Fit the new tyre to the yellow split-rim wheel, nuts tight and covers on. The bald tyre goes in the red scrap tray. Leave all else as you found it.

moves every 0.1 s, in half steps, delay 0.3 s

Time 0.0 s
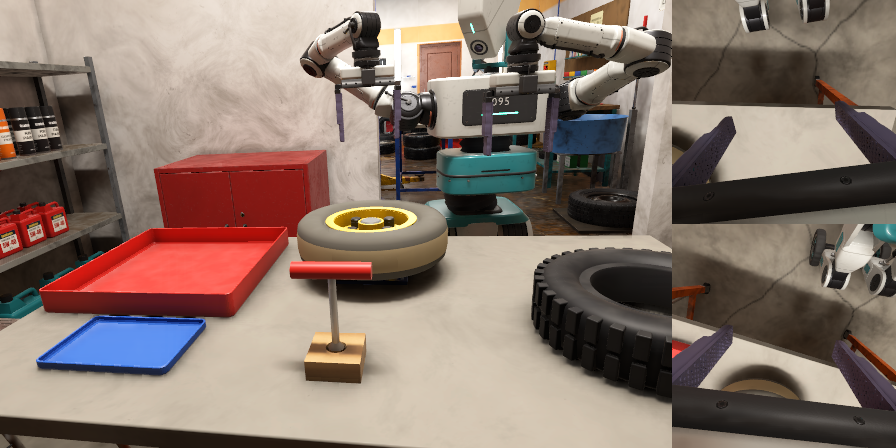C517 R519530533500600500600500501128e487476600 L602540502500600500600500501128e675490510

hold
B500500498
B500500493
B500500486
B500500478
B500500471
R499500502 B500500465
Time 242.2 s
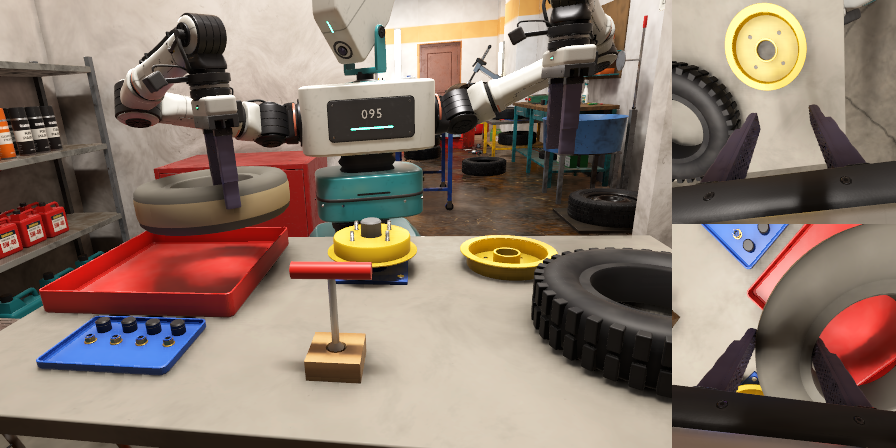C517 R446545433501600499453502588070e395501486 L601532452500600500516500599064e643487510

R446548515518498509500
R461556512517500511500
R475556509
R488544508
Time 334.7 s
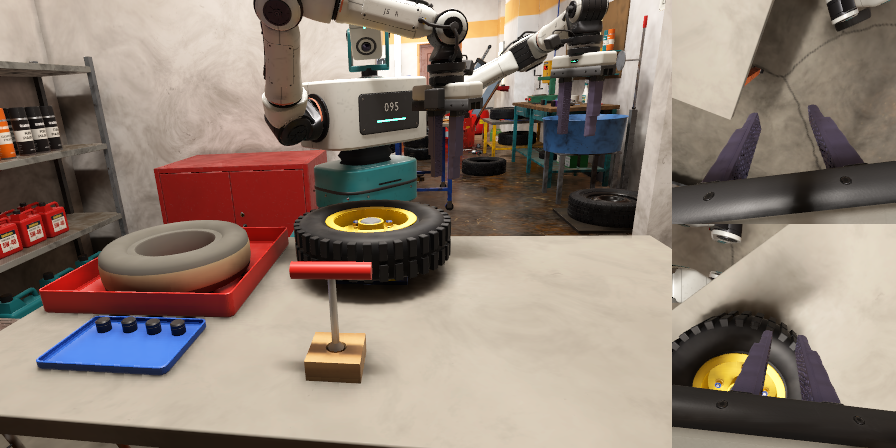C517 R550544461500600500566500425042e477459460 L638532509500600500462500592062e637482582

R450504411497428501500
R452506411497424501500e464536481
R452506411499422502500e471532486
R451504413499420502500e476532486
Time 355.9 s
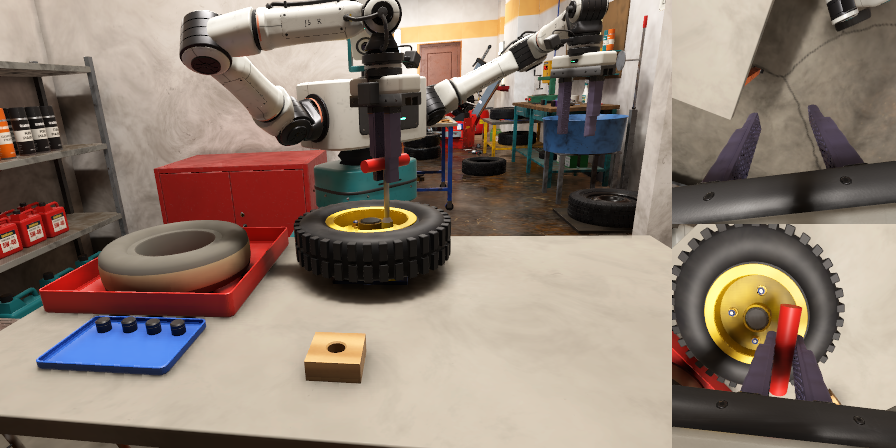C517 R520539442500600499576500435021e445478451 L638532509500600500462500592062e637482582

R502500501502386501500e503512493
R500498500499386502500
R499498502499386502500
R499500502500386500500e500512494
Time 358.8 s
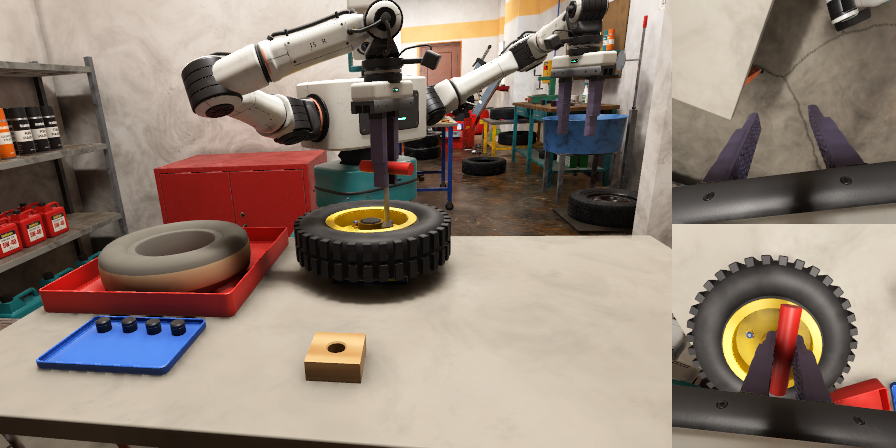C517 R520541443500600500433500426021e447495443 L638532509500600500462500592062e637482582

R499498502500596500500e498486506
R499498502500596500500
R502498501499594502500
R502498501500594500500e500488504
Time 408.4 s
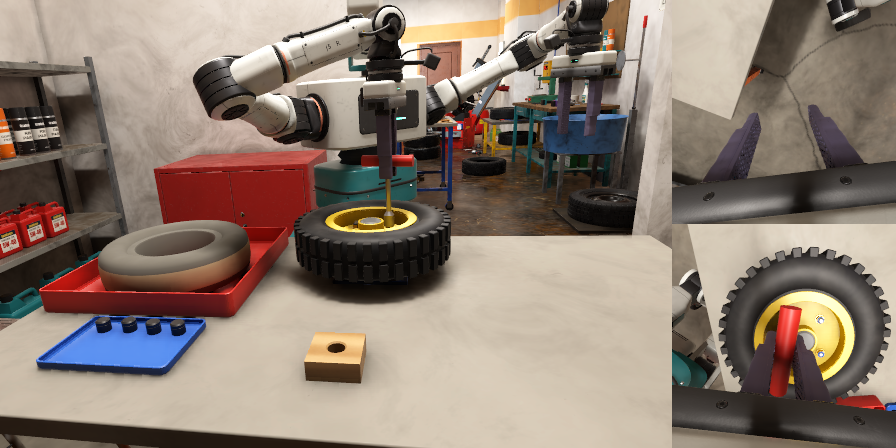C517 R522541459500600500463500407021e453496441 L638532509500600500462500592062e637481582

R500498500500548500500e498488504
R500498500500592500500
R500498500501612498500
R500498500500614500500e493484506
R500498500500614500500
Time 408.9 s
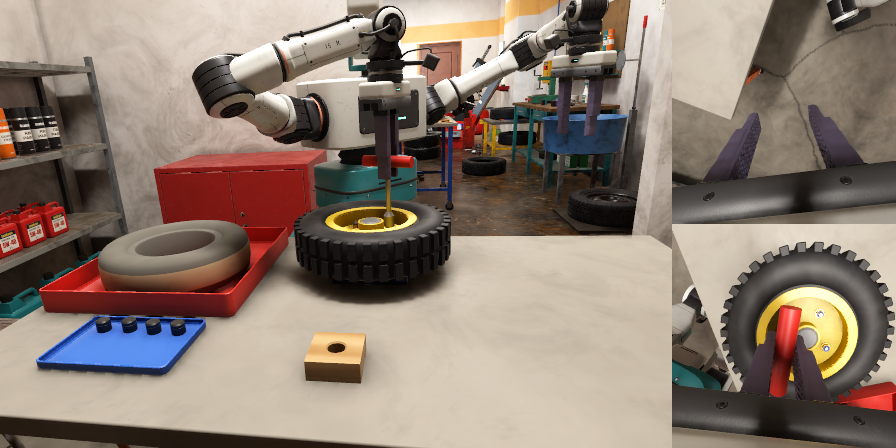C517 R522541459500600500440500420021e453495441 L638532508500600500462500592062e637481582

R500498500500616500500e493480508
R500498500500616500500
R500498500500616500500
R500498500500614500500e494482509
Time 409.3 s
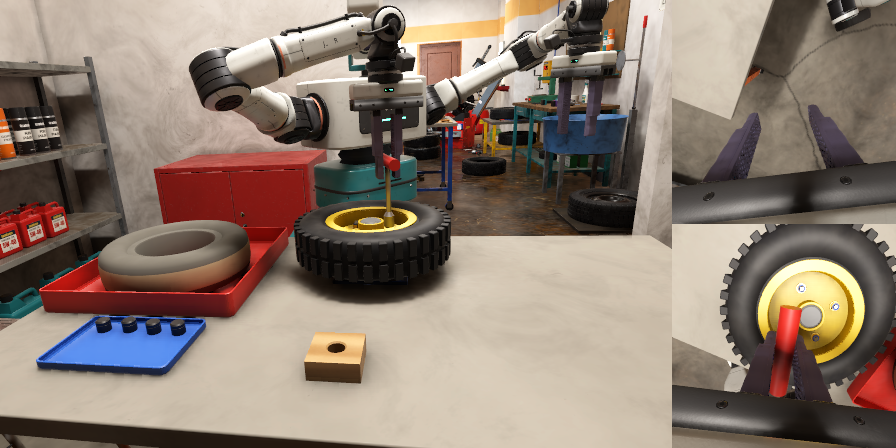C517 R522541459500600500400500507021e451491443 L638532509500600500462500592062e637481582

R500498500500614500500
R499498502500616500500
R499498502500616500500e496480509
R500498500500614500500
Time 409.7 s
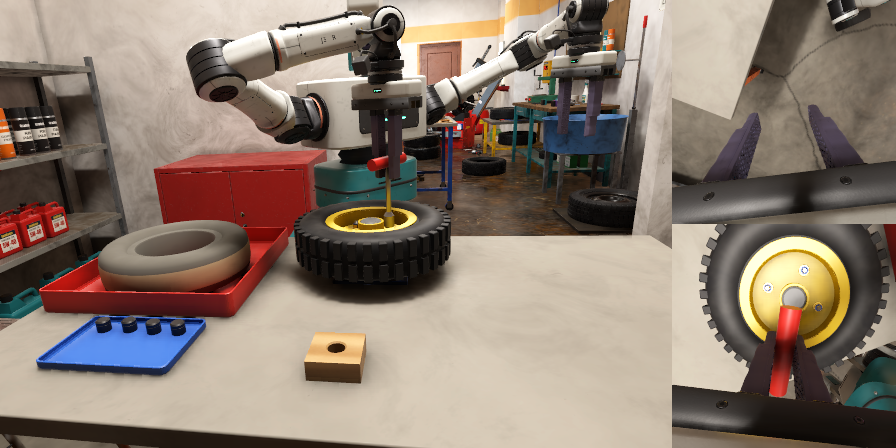C517 R522541459500600500434500575021e450488444 L638532509500600500462500592062e637481582

R500498500500614500500
R500498500500616500500e498480510
R500498500500616500500
R500498500500614500500e497478512
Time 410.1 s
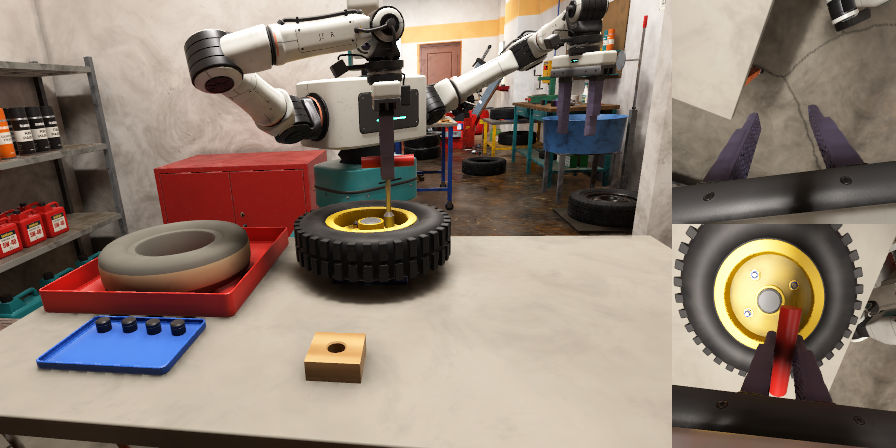C517 R522541459500600500516500599021e449484446 L638532509500600500462500592062e637481582

R500498500500614500500
R502498501500616500500
R502498501500616500500e498478514
R500498500500614500500
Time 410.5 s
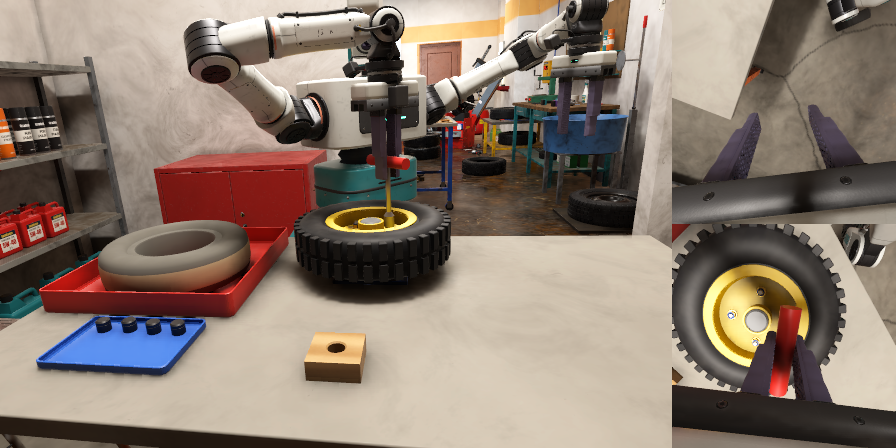C517 R522541459500600500592500540021e448479448 L638532509500600500462500592062e637481582

R500498500500614500500e497478514
R500498500500616500500
R500498500500606500500e498476516
R500492500500560500500
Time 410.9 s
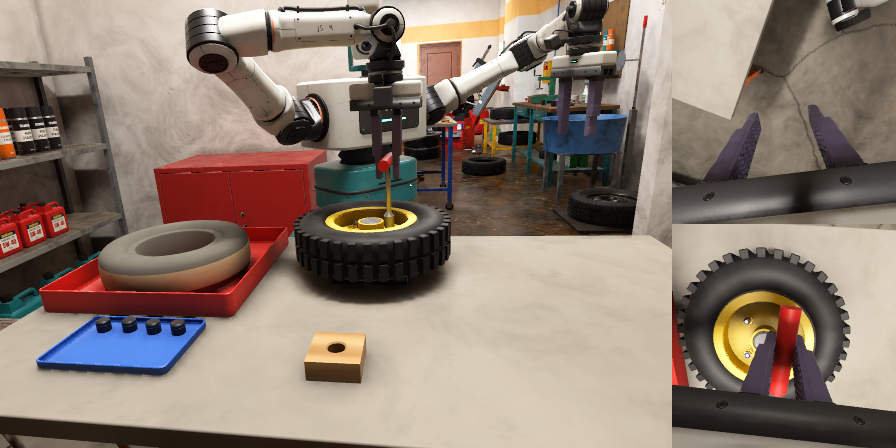C517 R522541459500600500589500454021e448475451 L638532509500600500462500592062e637481582

R499486502500504500500
R499488502500448500500
R500496500500406500500
R501500498500388500500e503520486
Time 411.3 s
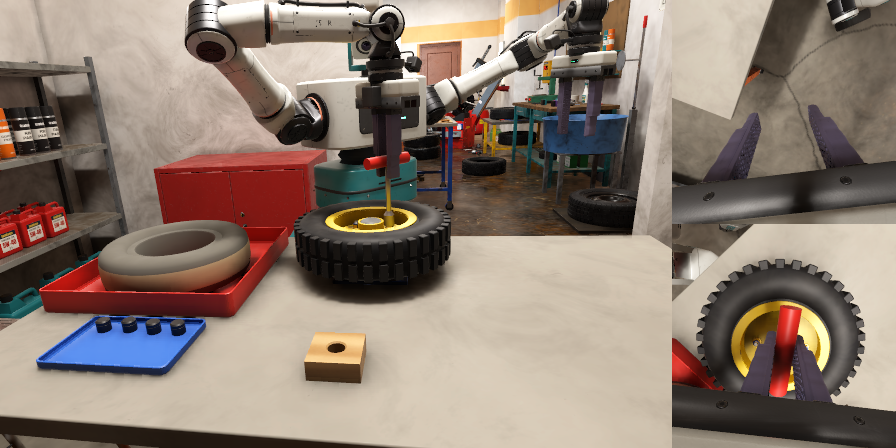C517 R522540459500600500559500419021e447471453 L638532509500600500462500592062e637481582

R500500500500386500500
R499498502500388500500
R498498499500386500500e503518488
R500500500500386500500
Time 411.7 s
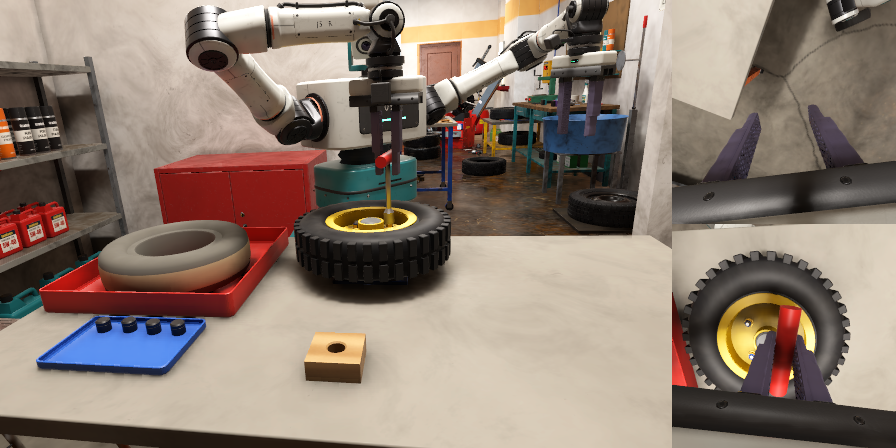C517 R522539459500600500597500475021e448475451 L638532508500600500462500592062e637481582

R500500500500386500500
R500500500499386502500e504516491
R500498500500386500500
R500498500500386500500
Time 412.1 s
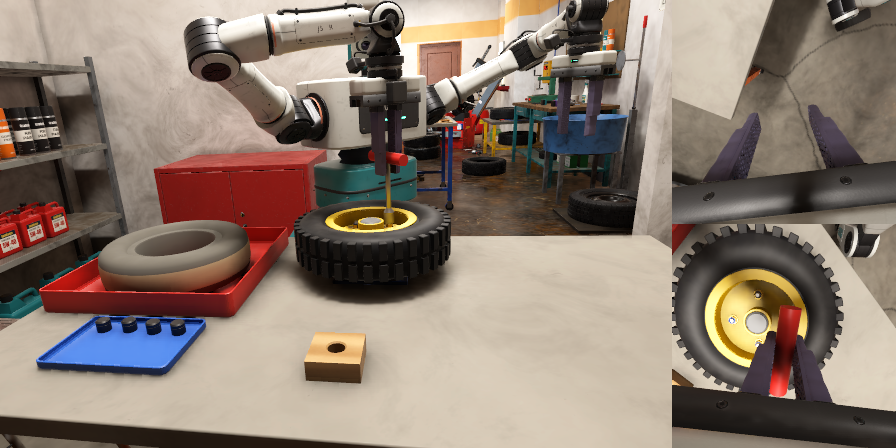C517 R522539459500600500574500567021e449481447 L638532509500600500462500592062e637481582

R498500499498386499500e503514493
R501500498498386499500
R500498500500386500500
R500500500500386500500e505514493
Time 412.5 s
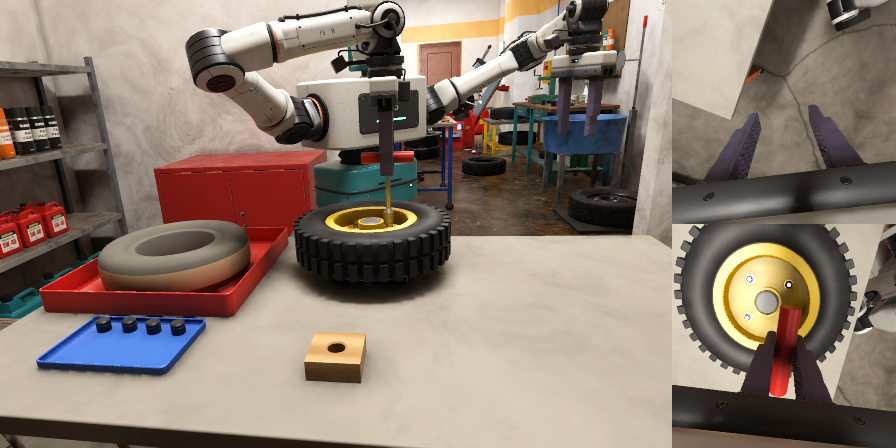C517 R522539459500600500495500600021e449485446 L638532508500600500462500592062e637481582

R501500498500386500500
R500498500500386500500
R502498501500386500500e507514494
R502500501498386499500
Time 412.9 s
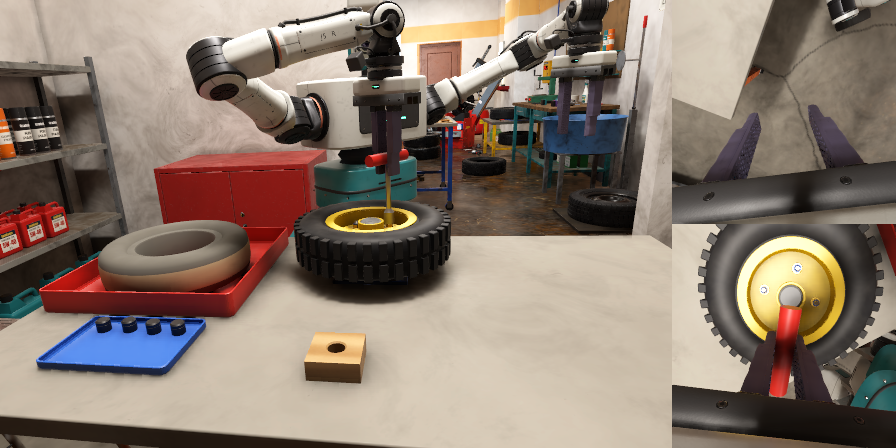C517 R522539459500600500427500568021e450487444 L638532508500600500462500592062e637481582

R502500501500386500500e505514493
R500500500500386500500
R500498500500386500500
R500498500500386500500e504512495
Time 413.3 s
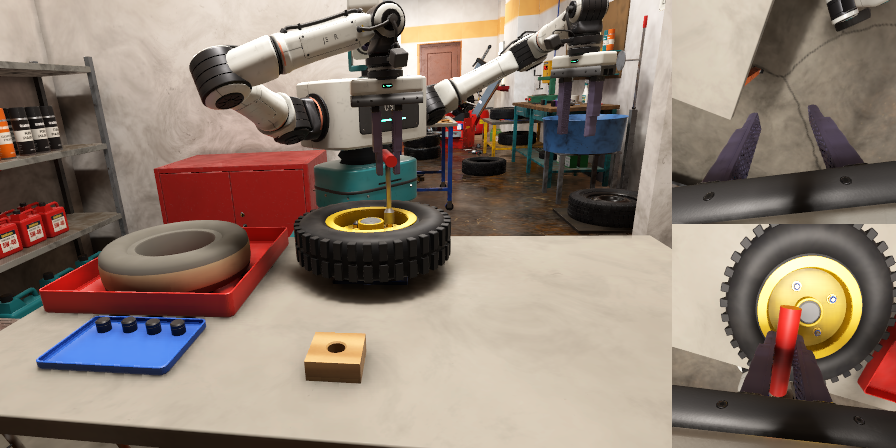C517 R523539459500600500403500476021e452492442 L638532509500600500462500592062e637481582

R500500500500394500500
R500506500500434500500
R500512500
R500508500
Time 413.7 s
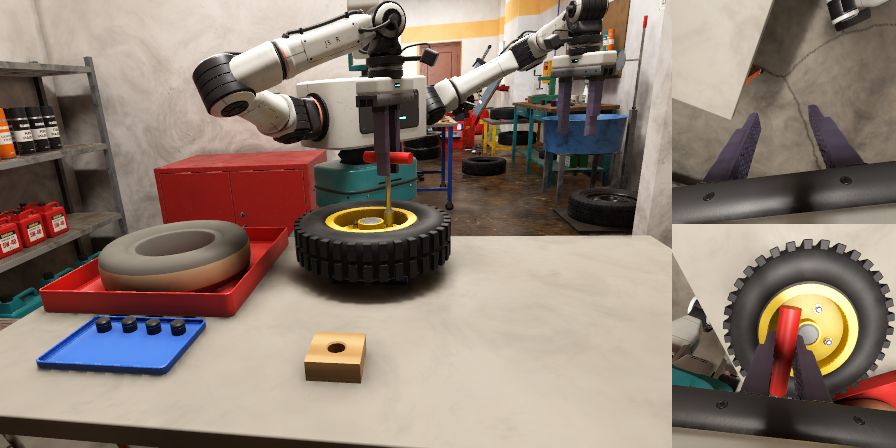C517 R523539459500600500454500411021e453495441 L638532509500600500462500592062e637481582

R499502502500500500500
hold
hold
R500500500500550500500
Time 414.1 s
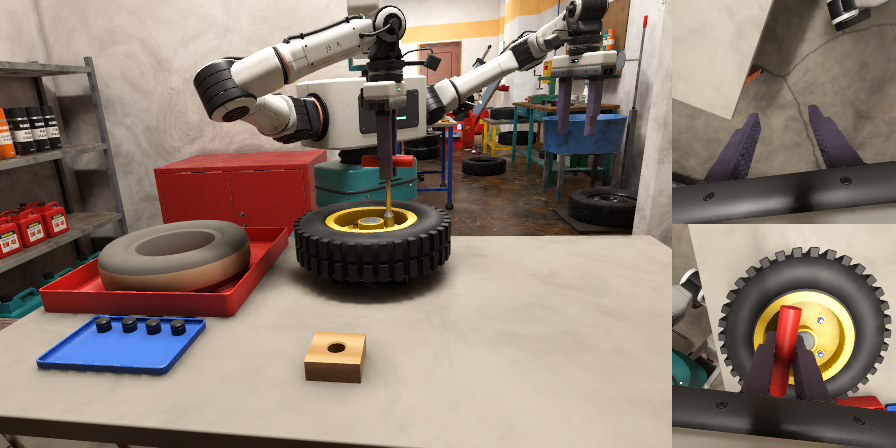C517 R522541459500600500463500407021e453497441 L638532509500600500462500592062e637481582

R500500500500600500500e493484506
R500500500500614500500
R500500500500614500500
R500500500500616500500e493484506
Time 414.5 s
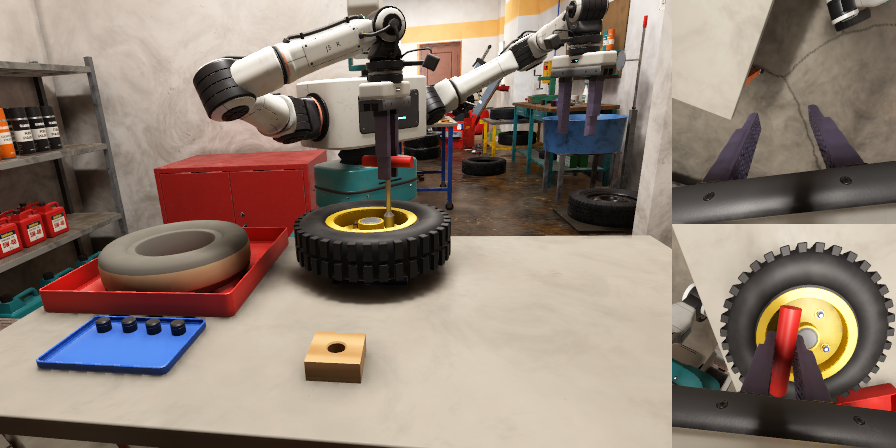C517 R522541459500600500432500427021e453495441 L638532509500600500462500592062e637481582

R500498500500616500500
R500498500500616500500e493482508
R500498500500616500500
R500498500500616500500
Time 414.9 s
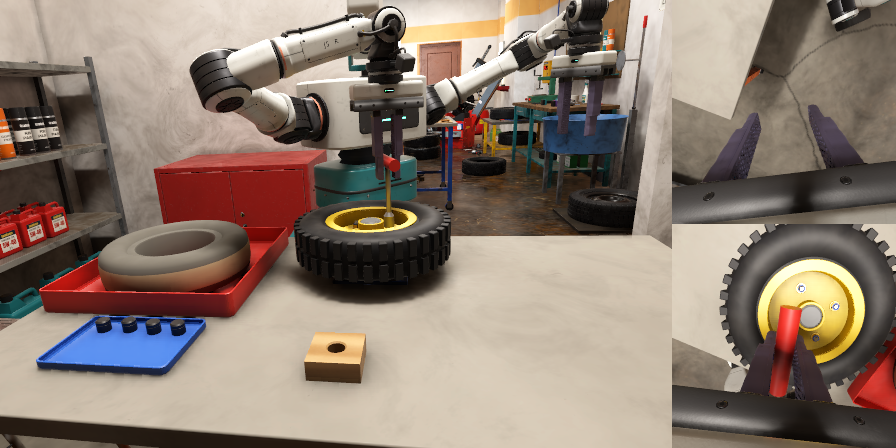C517 R522541459500600500400500496021e452493442 L638532509500600500462500592062e637481582

R500498500500616500500e494480509
R500498500500616500500
R499498502500616500500
R499498502500616500500e496480509
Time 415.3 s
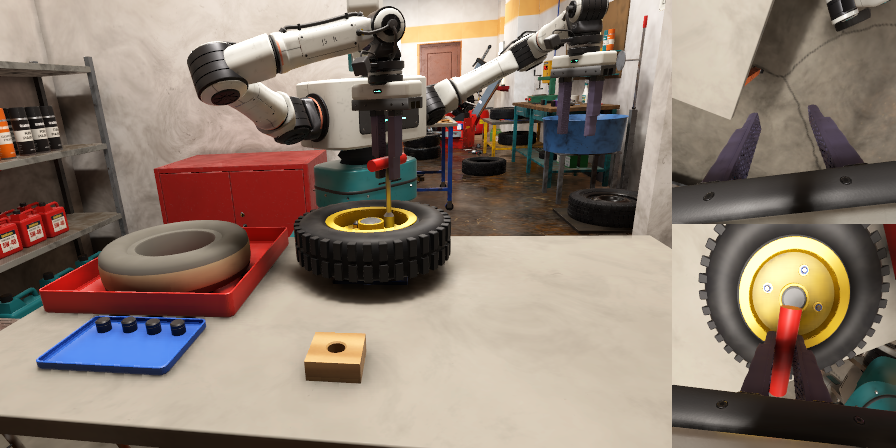C517 R522541459500600500443500582021e450488444 L638532509500600500462500592062e637481582

R500498500500616500500
R500498500500616500500
R500498500500614500500e498480510
R500498500500598500500
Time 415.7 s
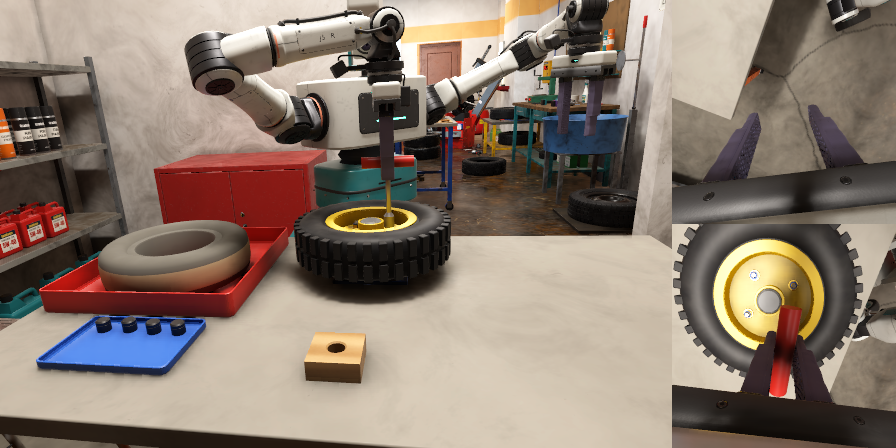C517 R522541459500600500518500598021e449485445 L638532508500600500462500592062e637481582

R500498500500582500500
R500498500500574500500
R502498501500572500500e501484509
R502498501500572500500
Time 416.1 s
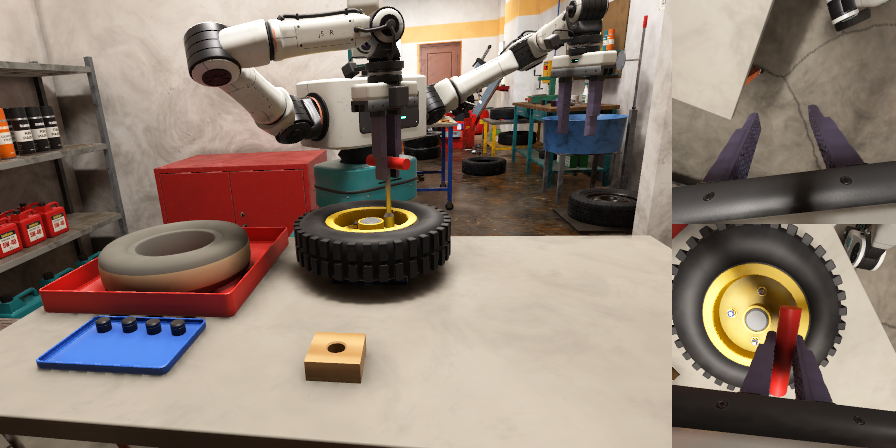C517 R522541459500600500587500549021e448481447 L638532509500600500462500592062e637481582

R500498500500574500500
R500498500500576500500
R500498500500576500500e498482510
R500498500500576500500
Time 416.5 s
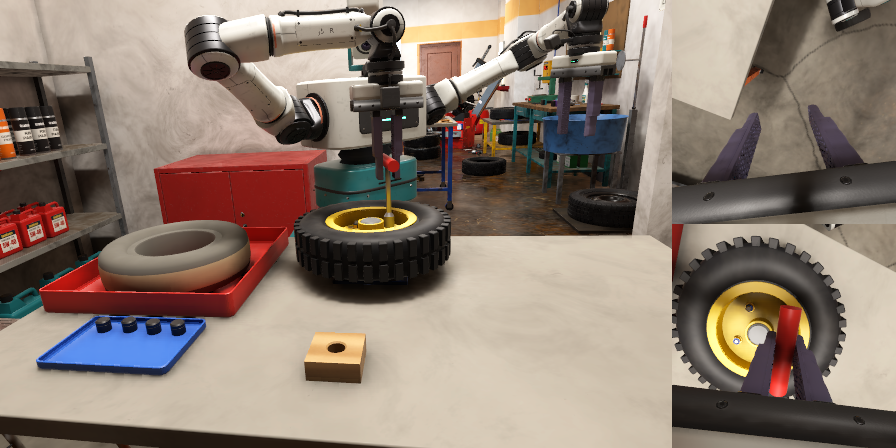C517 R522541459500600500600500504021e448479449 L638532509500600500462500592062e637481582

R500498500500578500500
R500498500500580500500
R500498500500578500500e499482513
R500498500500552500500
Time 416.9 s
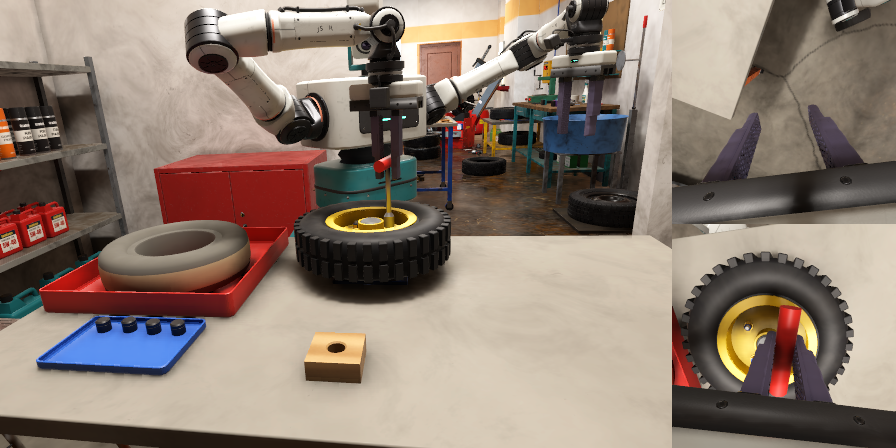C517 R522541459500600500584500446021e448476451 L638532509500600500462500592062e637481582

R500498500500526500500
hold
hold
R500498500500522500500
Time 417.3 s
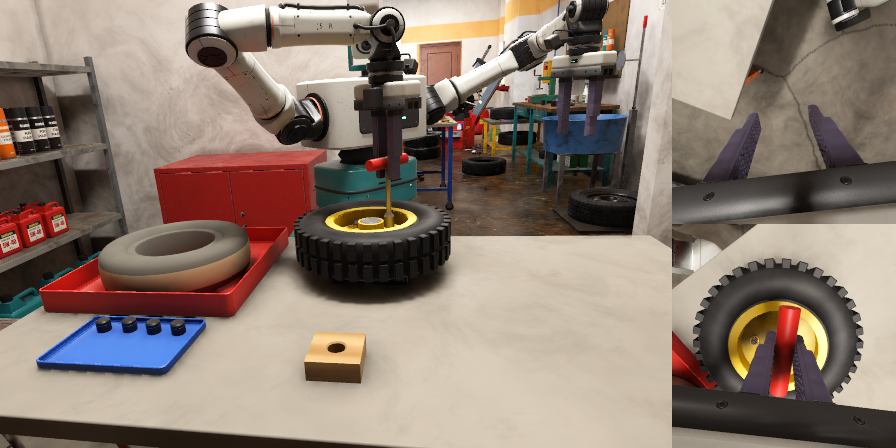C517 R522541459500600500564500423021e448474452 L638532509500600500462500592062e637481582

R500498500500534500500
R500498500500540500500
R500498500500538500500
R500498500500530500500
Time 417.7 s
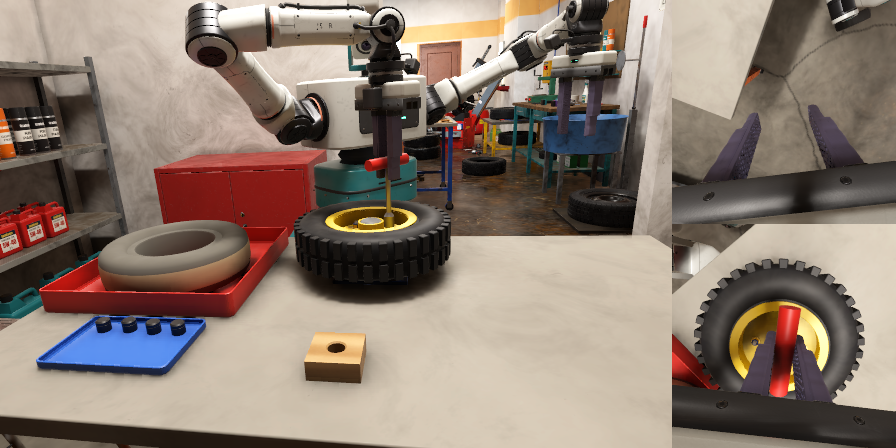C517 R522541459500600500557500418021e448473452 L638532509500600500462500592062e637481582

hold
hold
R500498500500498500500
R500496500500484500500
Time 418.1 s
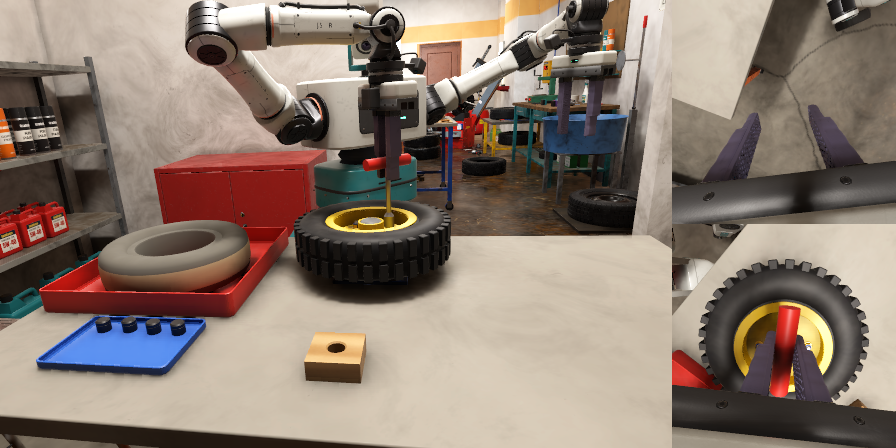C517 R523541459500600500547500412021e448473452 L638532509500600500462500592062e637481582

R500482500500472500500
R500468500500462500500
R500466500500436500500e499498502
R496468498500408500500e501504498
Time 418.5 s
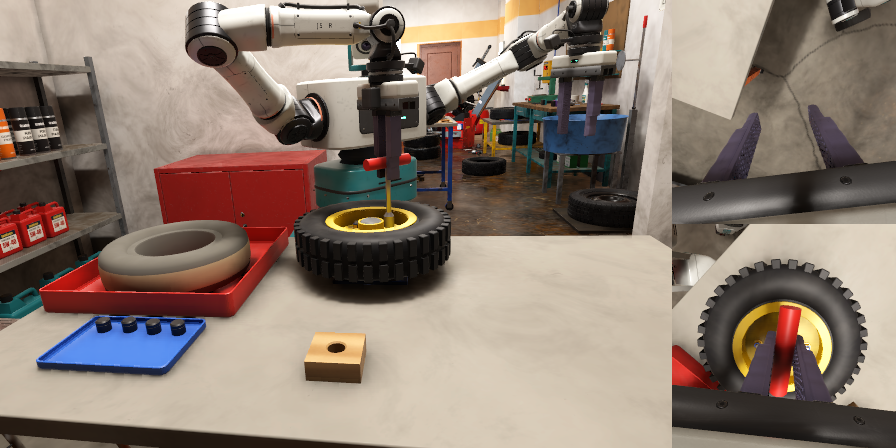C517 R522540459500600500557500418021e448473452 L638532508500600500462500592062e637481582

R493474497500396500500e499512493
R490482494500394500500e496518490
R487490490500394500500e494522489
R486494488499394502500e494524489
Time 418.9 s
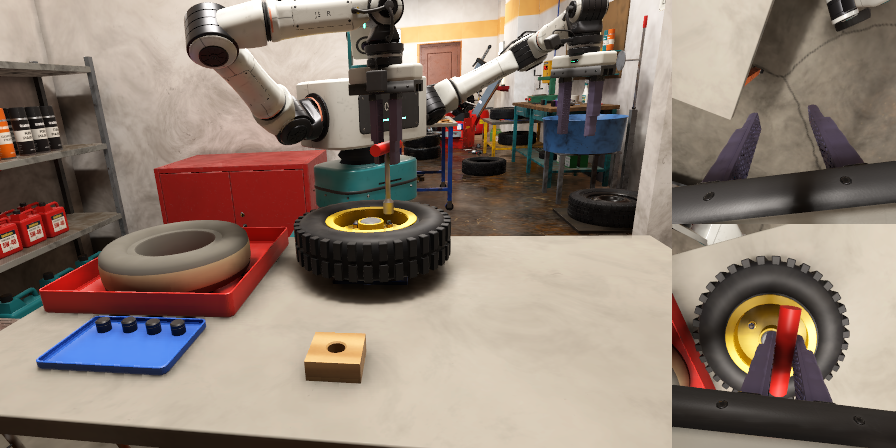C517 R522533459500600500591500458021e448474452 L638532509500600500462500592062e637481582

R484498487499392502500e491524490
R483500489500392500500e489526491
R483500489500394500500e488524493
R483498489500394500500e490522494
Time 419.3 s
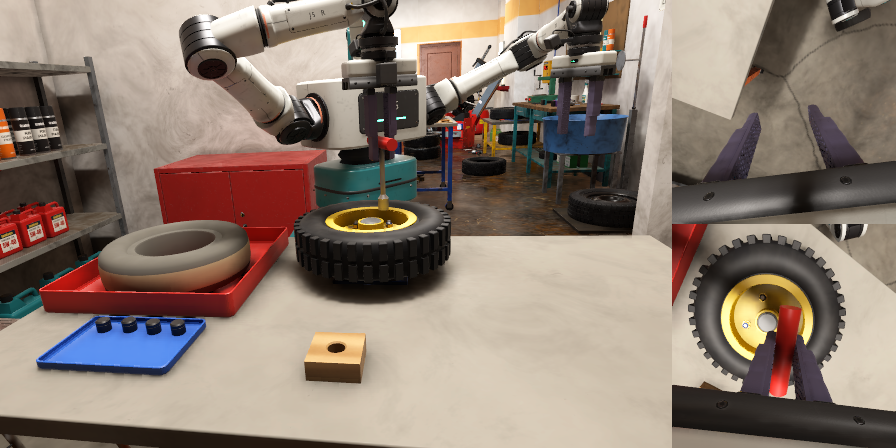C517 R519531456500600500593500538021e446478450 L638532509500600500462500592062e637481582

R483498489500392500500e489520495
R484500487498392499500e491520496
R484500487497394501500e491520496
R485500489499394502500e493518495
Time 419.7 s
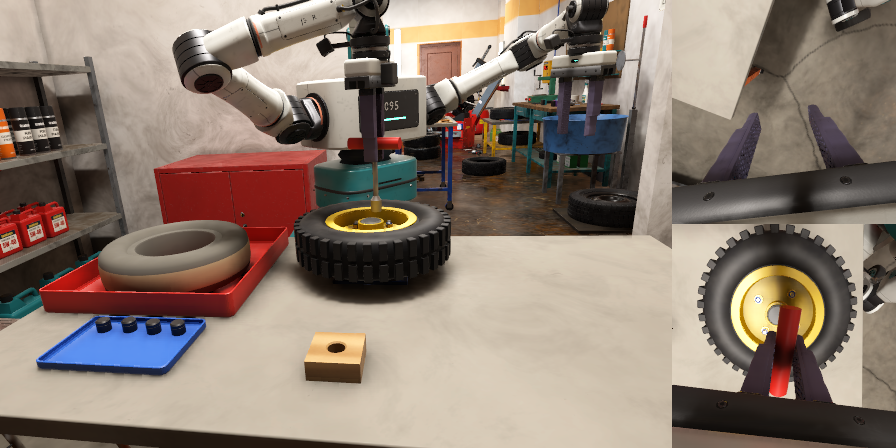C517 R515531454500600501525499597021e443485448 L638532509500600500462500592062e637481582

R485498489500392500500e491518496
R483498489500394500500e487516499
R483500489500394500500
R484500487500394500500
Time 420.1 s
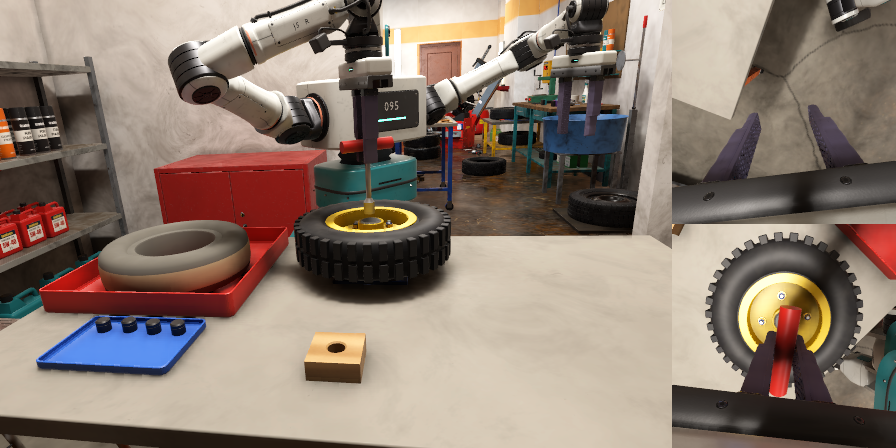C517 R512532451500600500455500589021e441489447 L638532509500600500462500592062e637481582

R482500486498394499500
R481500488498392499500e488514502
R485504489499392502500e488512502
R487508490499394502500e491514501
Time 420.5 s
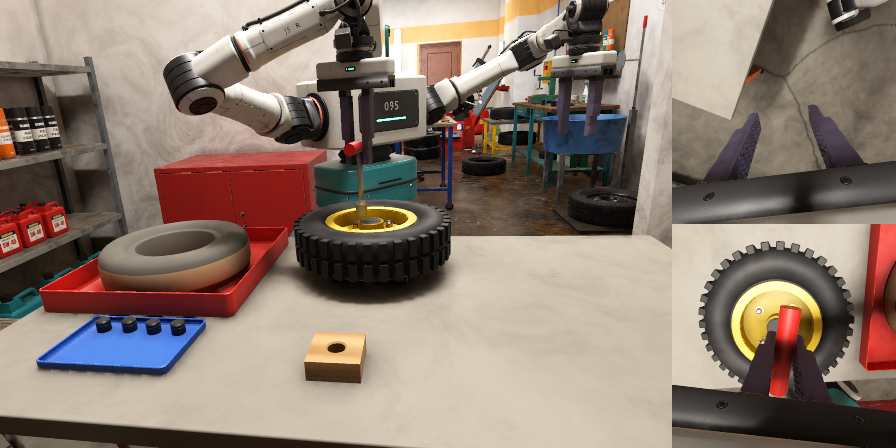C517 R507532448500600500402500518021e438494446 L638532509500600500462500592062e637481582

R489514491500394500500e487520501
R490518494500398500500e488516502
R494522498500420500500
R498524499500446500500
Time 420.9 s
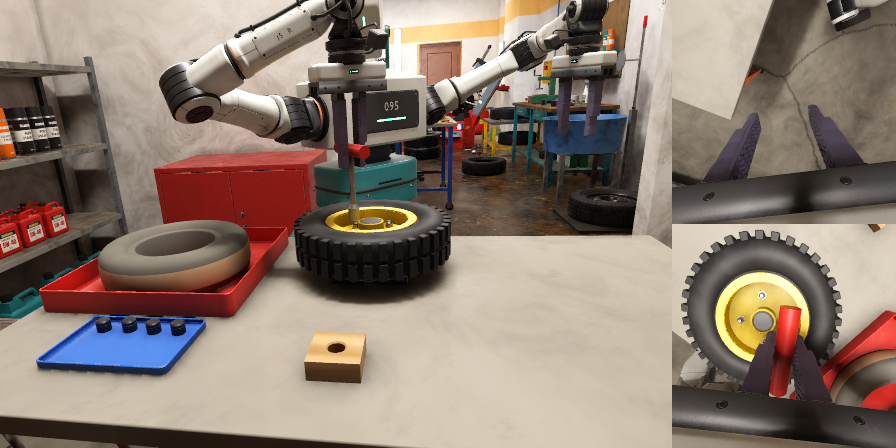C517 R504533446500600500414500448021e437496447 L638532509500600500462500592062e637481582

R500522500500472500500
R500518500500490500500
R500510500
hold
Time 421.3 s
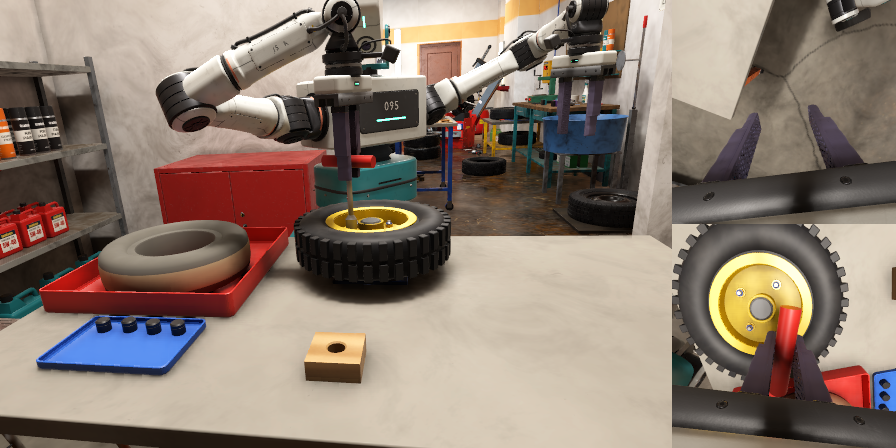C517 R503539445500600500454500411021e434501447 L638532509500600500462500592062e637481582

hold
hold
R500498500500550500500
R500498500500600500500
R500498500500614500500e497492503
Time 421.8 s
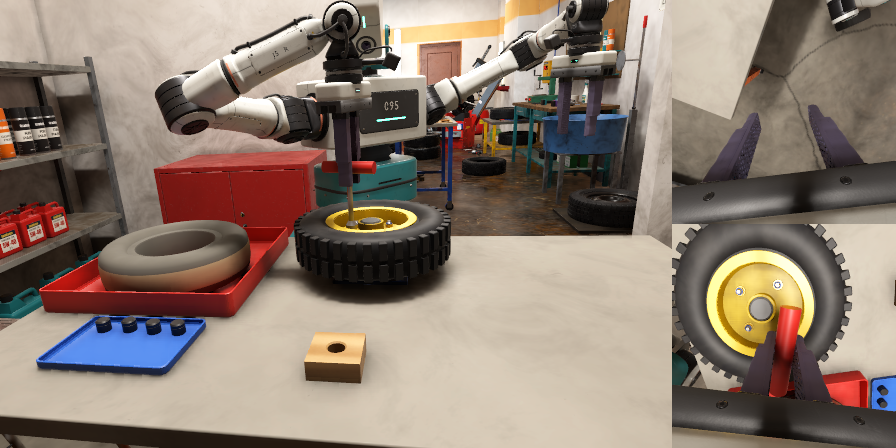C517 R503540445500600500455500411021e434501447 L638532509500600500462500592062e637481582

R500500500500616500500
R500500500500616500500
R500500500500616500500e496490505
R500500500500616500500
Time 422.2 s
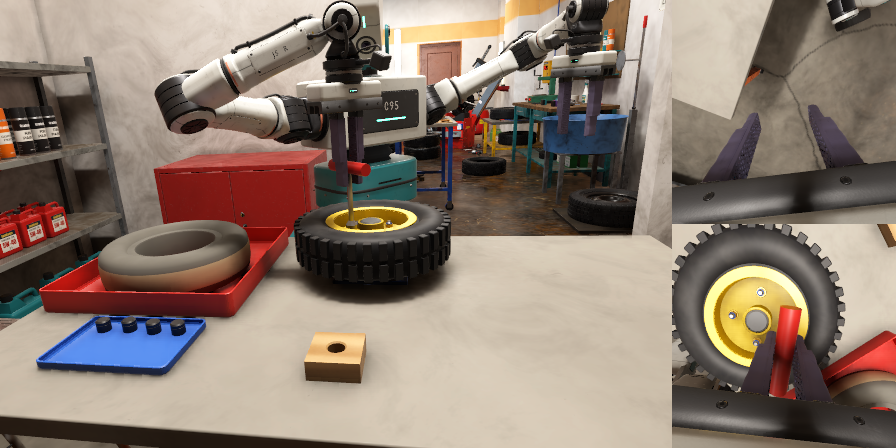C517 R503540445500600500408500462021e433500447 L638532508500600500462500592062e637481582

R500498500500616500500
R500498500500616500500
R500498500500616500500e494492504
R500498500500616500500
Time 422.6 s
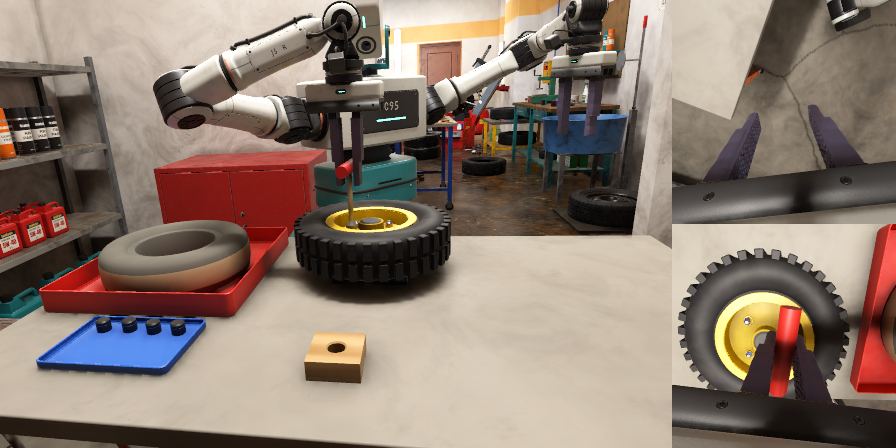C517 R503540445500600500408500538021e433499448 L638532509500600500462500592062e637481582

R499498502500616500500
R500498500500616500500
R500498500500616500500e496490505
R502498501500618500500
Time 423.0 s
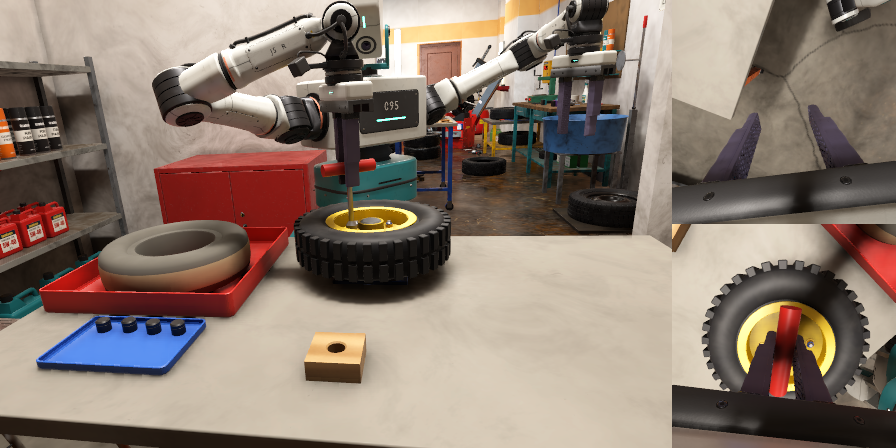C517 R503541445500600500483500599021e432498449 L638532509500600500462500592062e637481582

R502498501500618500500
R502498501500616500500
R500498500500616500500e496490505
R500498500498616499500
